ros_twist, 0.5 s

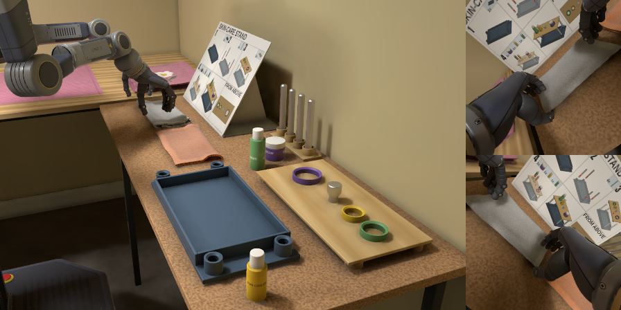R 455 45 58, 0 0 -100, 97 25 0, 53, tips 15 13 124, 21 81 125, 4 81 126, -13 81 122, -27 82 109. L 446 236 58, 0 0 -100, -99 17 0, 53, tips 15 -13 124, 21 -81 125, 4 -81 125, -13 -80 122, -28 -83 109. Base. Camera 166 -1312 521, 34 85 -41, 93 -37 -1

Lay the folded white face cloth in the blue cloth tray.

right_twist: {linear: {x: 0.011, y: 0.001, z: 0.006}, angular: {x: 0.03, y: -0.14, z: 0.00}}
right_gripper: {position: 0.052}
right_thumb: {thumb_x: 0.000, thumb_y: 0.000, thumb_z: 0.000}
right_index: {index_x: 0.000, index_y: 0.000, index_z: 0.000}
right_middle: {middle_x: 0.000, middle_y: 0.000, middle_z: 0.000}
right_ring: {ring_x: 0.000, ring_y: 0.000, ring_z: 0.000}
right_little: {little_x: 0.000, little_y: 0.000, little_z: 0.000}
left_twist: {linear: {x: 0.013, y: 0.002, z: 0.007}, angular: {x: -0.02, y: -0.13, z: 0.00}}
left_gripper: {position: 0.052}
left_thumb: {thumb_x: 0.000, thumb_y: 0.000, thumb_z: 0.000}
left_index: {index_x: 0.000, index_y: 0.000, index_z: 0.000}
left_middle: {middle_x: 0.000, middle_y: 0.000, middle_z: 0.000}
left_ring: {ring_x: 0.000, ring_y: 0.000, ring_z: 0.000}
left_little: {little_x: 0.000, little_y: 0.000, little_z: 0.000}
cmd_vel: {linear: {x: 0.000, y: 0.000}, angular: {z: 0.000}}
